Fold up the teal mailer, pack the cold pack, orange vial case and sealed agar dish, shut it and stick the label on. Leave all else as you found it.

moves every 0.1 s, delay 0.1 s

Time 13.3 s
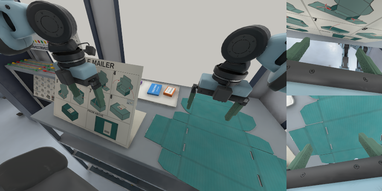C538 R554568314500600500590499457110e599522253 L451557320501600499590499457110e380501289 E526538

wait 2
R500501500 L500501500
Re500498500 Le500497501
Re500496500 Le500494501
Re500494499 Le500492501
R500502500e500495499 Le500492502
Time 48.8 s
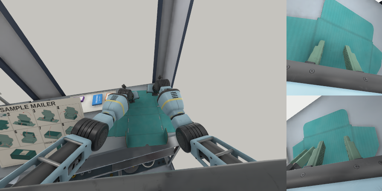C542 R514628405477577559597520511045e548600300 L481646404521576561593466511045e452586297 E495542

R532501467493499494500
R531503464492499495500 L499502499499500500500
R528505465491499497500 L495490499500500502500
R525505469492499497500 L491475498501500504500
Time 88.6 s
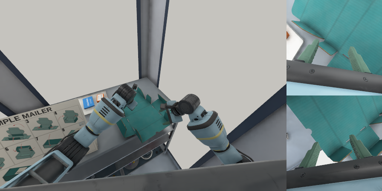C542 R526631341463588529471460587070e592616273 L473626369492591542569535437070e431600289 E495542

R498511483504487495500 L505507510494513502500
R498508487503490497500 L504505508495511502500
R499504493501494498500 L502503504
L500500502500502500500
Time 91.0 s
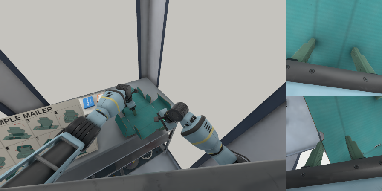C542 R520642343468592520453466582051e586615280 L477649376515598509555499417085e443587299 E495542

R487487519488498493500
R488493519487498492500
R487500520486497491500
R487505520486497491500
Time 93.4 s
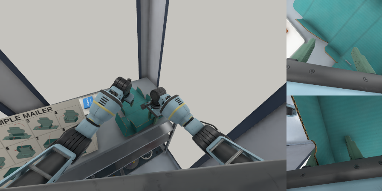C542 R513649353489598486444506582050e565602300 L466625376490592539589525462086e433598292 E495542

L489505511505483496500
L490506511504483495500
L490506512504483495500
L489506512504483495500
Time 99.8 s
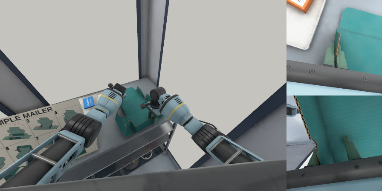C542 R512649353489598485443506582044e564602300 L444643397470584544582500557003e444587298 E495542

L507474491503500502500
L509472489504499502500e490518489
L511471486504499502500
L513471483504500502500
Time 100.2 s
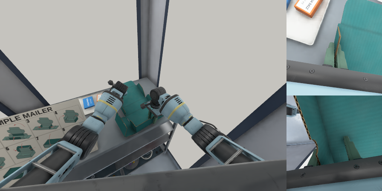C542 R513649353489598485443506582044e564602300 L447631392466579550582500557003e440596293 E495542

L514473481504500502500
L516477479504499502500
L517480478504499502500
L518483476504499502500
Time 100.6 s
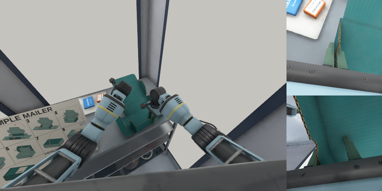C542 R512649353489598485443506582044e564602300 L454620383462574556582500557003e439602288 E495542

L519486474504499502500
L520489473504499502500
L521493473504500502500
L520497473503500502500e503511488
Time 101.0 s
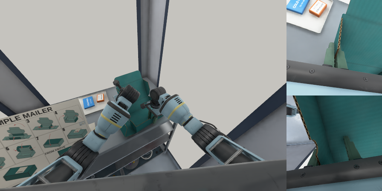C542 R512649353489598486443506582044e564602300 L462614371458567561582500557003e441608282 E495542

L519501475503499501500e503510489
L516504478503499501500
L514506481502500500500
R501509498 L510506487501500500500
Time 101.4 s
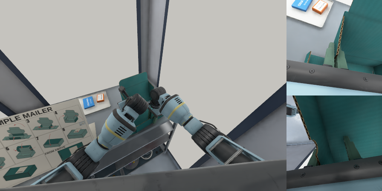C542 R512649353489598486443506582044e564602300 L469614361455561565582500557003e442612278 E495542

R501503498 L505504494
R501500498 L502503498
R501500498 L501503500
hold
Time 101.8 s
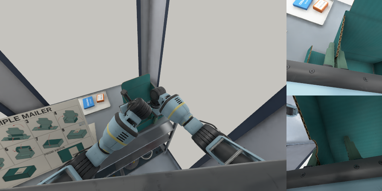C542 R513649352490598484444508582045e564602299 L470615359454561565582501557003e443613276 E495542

hold
hold
hold
R505497496502500501527 L501503500500500499500
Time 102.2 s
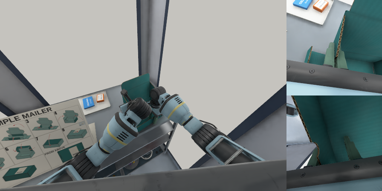C542 R513649352490598484444508582045e564601300 L470615359454561565582501557003e443613276 E495542

R511492491506499503500
R517484483509500505500
R518476479511502506500
R514467487512502506500e537504486
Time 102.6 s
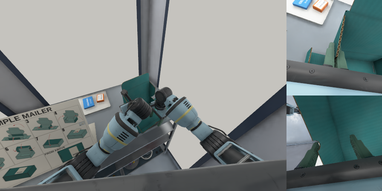C542 R519641346483599497444493583072e577607292 L470615359455561565582500557003e443613276 E495542

R508459500512502507500e528494497
R507458512511502507500
R510462519511502507500
R518474526511502507500
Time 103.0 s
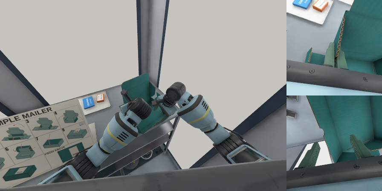C542 R524622351472594518449470581072e587604292 L470615359455561565582500557003e443613276 E495542

R524488532510502507500 L500502500
R524503530507501505500
R519513522505501503500
R512513512503501502500
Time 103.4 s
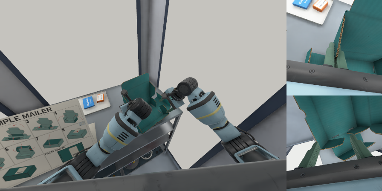C542 R532623362466590526453459578072e593603290 L470615359455561565582500557003e443613276 E495542

hold
hold
hold
hold
hold
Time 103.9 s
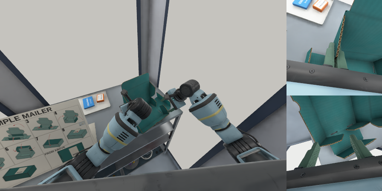C542 R533624363466590528453458578072e594603289 L470615359455561565582500557003e443613276 E495542

R500501496500502500500 L500502500500503499500
R501501491500504500500 L501502501500506499500
R501500489500505500500 L501502501500507499500
R501500490500505500500 L502502501500507499500
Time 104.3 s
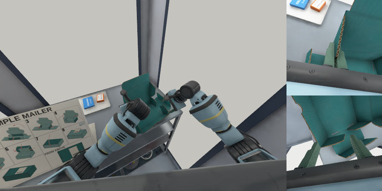C542 R533624359467590530458458580072e595605287 L471615359460561568586500550003e441614275 E495542

R501501494
hold
hold
hold
R502500499 L503502500499501499500 B500501501
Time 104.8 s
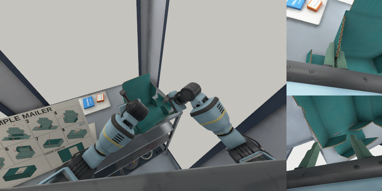C542 R534624358468590530459458581072e595605286 L471615359461561569587500549003e440614275 E495542

R507500498500501500500 L508502500 B501503503
R513501496500502500500 L514502499500502499500 B503507506
R517501495500502500500 L518502499 B504510508
R518500495500502500500e511501490 L518502499500502499500 B505511509
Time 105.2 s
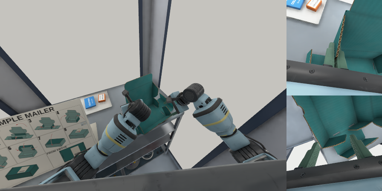C542 R539624357468590531461458582072e599605283 L476615359463561570588500547003e443614275 E495542

R517500495 L518501499500502499500 B505510509
R516501495499501500500 L516501499500502500500 B504509508
R511500497 L511501499 B502506506
R505500498500501500500 L505501500
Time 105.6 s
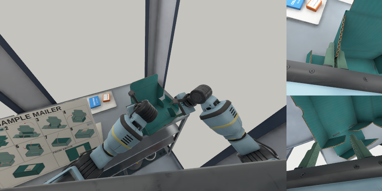C542 R545624354469590531463458583072e604605280 L483615358465561571589500545003e447613275 E495542

hold
R501501500 L501501500
hold
hold
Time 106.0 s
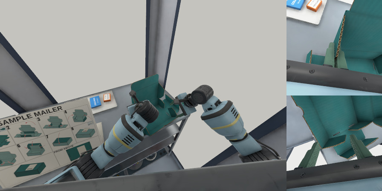C542 R545624354469590532463458583072e603605280 L482615358464561571589500545003e447613275 E495542

hold
hold
hold
R499504508500497500500 L500500500500500500500
R498508516500495500500
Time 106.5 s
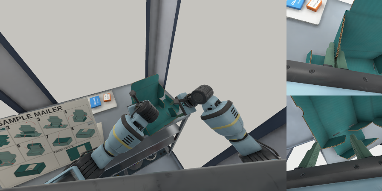C542 R545625356469590531462458582072e603605280 L483615358464561571589501545003e447613275 E495542

R498509520500494500500
R498508520500494500500
R496507518497495502500
R494506516494496504500
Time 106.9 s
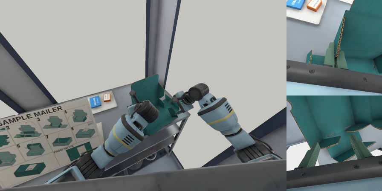C542 R544628363466590528455459579072e599603286 L483615358464561570589501545003e447613275 E495542

R493507514490497505500
R492509512486497505500
R491511511485497504500
R491513510485497502500
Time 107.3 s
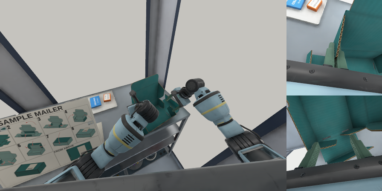C542 R542629369459591511454469583071e591598296 L483615358464561570589501545003e447613275 E495542

R490515509485496499500
R490518509486495497500
R490520507487494494500
R493522505488494493500
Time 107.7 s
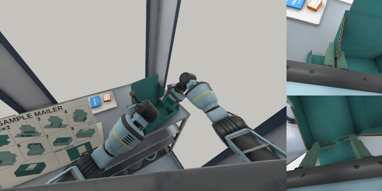C542 R537632374461591488448489585071e577587308 L483615358464561570589501545003e447613275 E495542

R497519502493497495500
R500518500497499497500
hold
hold
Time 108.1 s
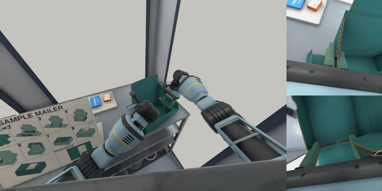C542 R536633376466592478443498582070e571581313 L483615358464561571589501545003e447613276 E495542

hold
R500517499499501498496 L500501503500500500540
L500500504500500500540
L500500504500500500538
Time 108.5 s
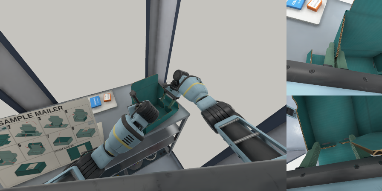C542 R536633375467592478443499582065e571581313 L483615358464561570589501545022e447613276 E495542

R499516500
hold
hold
L501499501500499499500
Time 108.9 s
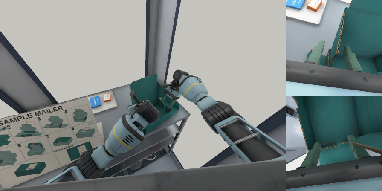C542 R536633375467592478443499582065e571581313 L483615358464561571589501545046e447613276 E495542

R500516498 L506492495497495497500
R501516496 L512486487494492496500
R502516496 L512486483493492494500e517491506
L506491480494493491500e505495505
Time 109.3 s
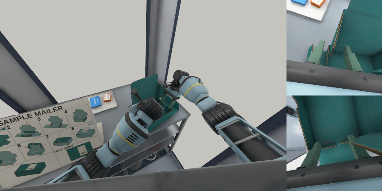C542 R536633374467592479443499582065e572582312 L487610352462568563585499553046e454610277 E495542

L495498478496496487500e495508491
L487506476498499485500e490521476
L484510476499501484500
L484511477500502483500
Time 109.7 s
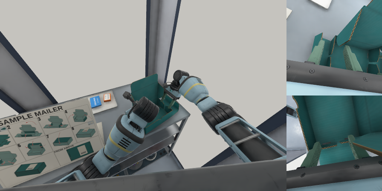C542 R537633375467592479444499583065e572582312 L483612341477577559582482555046e450617269 E495542

L482513482500502483500
L482518488500503483500
L482521491500504484500
L482521492500504484500
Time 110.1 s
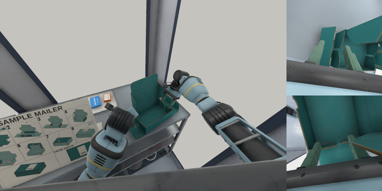C542 R537633374467592479444499583065e572582312 L475618334500580560577461551046e442626254 E495542

L485520493500504484500
L488521495500505484500
L496523500501505484500
L502524504501505484500
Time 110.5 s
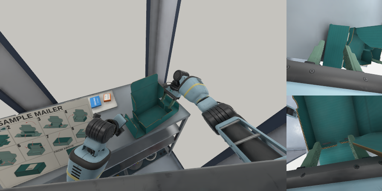C542 R537633374467592479444499583065e573582312 L471629332527575560566440545046e434630240 E495542

L504520504501505487500
L503516504501504490500
L502509503501502494500
hold
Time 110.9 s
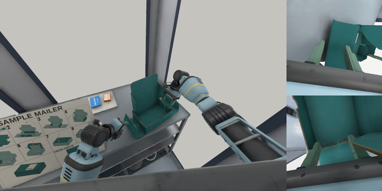C542 R537633374467592479444499583065e573582312 L471634333539570560560431541046e432630234 E495542

hold
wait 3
L501501501
L502500501
hold
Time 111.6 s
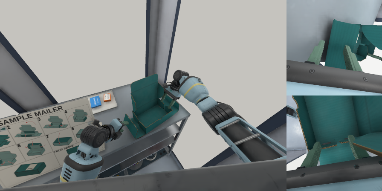C542 R536633374467592479444499583065e572582312 L472634333539570560560431541046e432630234 E495542

L501500501
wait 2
L508508505
L516515508500499500500
L519511511
